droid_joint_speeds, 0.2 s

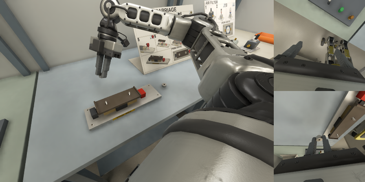R joints 92 57 -80 97 -62 86 -61, 435 -192 105, -10 48 -87, -97 -23 -1, 21. L joints 126 86 -93 130 -66 113 -131, 271 330 155, 1 1 -100, 0 -100 -1, 110. Torso joints 349. Base. Head -44 45. Camera 98 -57 344, 51 -49 -71, -69 -72 0

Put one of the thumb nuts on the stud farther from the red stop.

[-0.07, -0.21, 0.12, 0.41, 0.23, 0.47, -0.79, 1.00, 0.00, 0.00, 0.00, 0.00, 0.00, 0.00, 0.00, 0.00, 0.000, 0.000, 0.000, 0.00, 0.00, 0.00]
